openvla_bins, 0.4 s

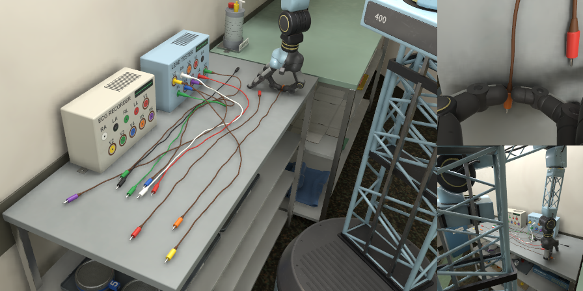R 234 -207 1679, -6 74 67, -93 -29 23, 3, tips 0 -15 156, 30 113 166, 0 11 159, -30 104 172. Base. Camera 790, 4 -82 -57

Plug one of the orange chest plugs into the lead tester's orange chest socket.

128 118 121 128 128 128 0 128 128 128 128 127 128 128 128 128 128 125 129 128 128 128
